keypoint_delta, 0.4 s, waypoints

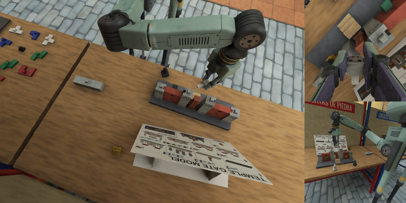R 242 533 296, -2 100 -3, 43 -2 -90, 23. Base. Camera 761, 4 93 36, 100 -5 0

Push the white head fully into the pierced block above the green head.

R583529503489500475511500512 B500500500
